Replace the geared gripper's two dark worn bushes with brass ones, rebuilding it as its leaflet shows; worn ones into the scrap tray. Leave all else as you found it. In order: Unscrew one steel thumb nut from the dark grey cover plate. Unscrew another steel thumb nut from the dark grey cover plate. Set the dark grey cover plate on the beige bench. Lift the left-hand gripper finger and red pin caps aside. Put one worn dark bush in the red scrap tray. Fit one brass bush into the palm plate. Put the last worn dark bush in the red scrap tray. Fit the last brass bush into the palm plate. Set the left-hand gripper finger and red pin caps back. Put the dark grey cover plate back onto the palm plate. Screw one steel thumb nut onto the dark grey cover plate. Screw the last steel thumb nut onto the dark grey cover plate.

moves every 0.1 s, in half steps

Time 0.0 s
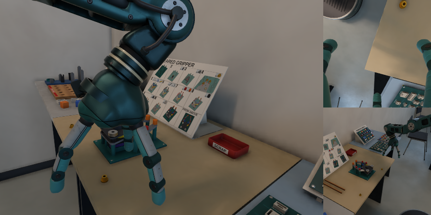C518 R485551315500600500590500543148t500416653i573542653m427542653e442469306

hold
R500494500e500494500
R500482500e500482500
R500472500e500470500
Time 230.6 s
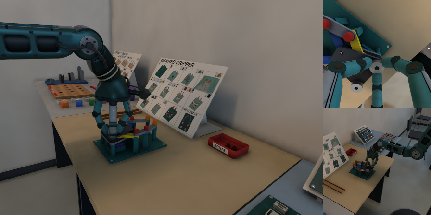C518 R470561372498600500428499431021t500481651i516509652m484509652e403497323

R503498499499502497500i484489491m516488490
Ri484489491m516488490
Ri484488491m516488490
Ri484488491m516488490
Rt500507498i492494496m508494496
R500498500500498500500t500501500i500500499m501500500
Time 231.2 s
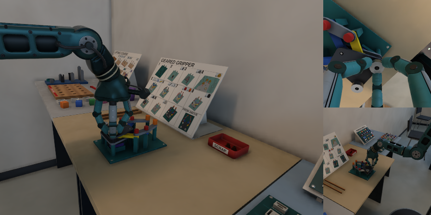C518 R470561372499600499428499431021t500481652i516509652m484509652e403497323

R500496500t500499500i501500500m499500500
R500494500500498500500t500499499i501501499m499501499
R498492499500476500500t500498499m499501499
R498496499500440500500i501501500
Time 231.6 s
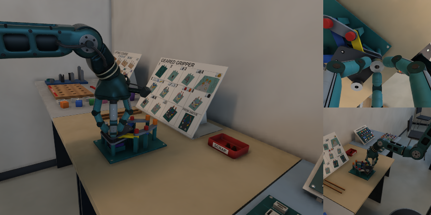C518 R470560371499600499433499426026t500478651i518510652m482510652e403497323

R500500500502412501500
R500500500502398501500
R502500501502394501500
R503500499502392501500t500501500
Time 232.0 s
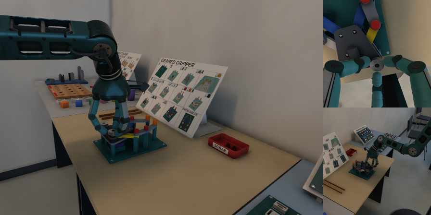C518 R470560371500600499496499400027t500477651i519511652m482511652e411495324

R503500499502392501500
R502500501502392501500i501500500m498501501
R500500500501394503500t500499501
R500498500499394502500
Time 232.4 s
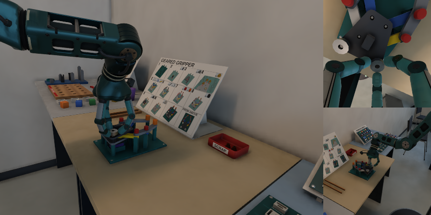C518 R470560372500600500561500420028t500478651i519511652m481511652e424489330

R502498501500392500500t500498501i501501500
R502500501500392500500
R500500500499394502500
R499498502499394502500m499501500
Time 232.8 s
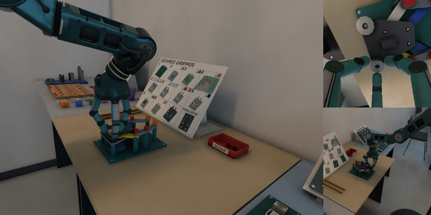C518 R470560371500600500599500486031t500476652i520512652m480512652e434479340

R499498502500392500500
R499500502502392501500
R497500501500392500500
R499498502500392500500
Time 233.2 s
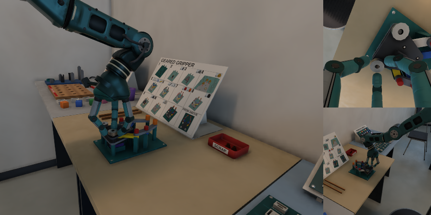C518 R470560372499600500573500568032t500476652i521512652m479512652e435474348

R498500499500394500500
R500500500500394500500
R497502501500392500500
R499500502500392500500
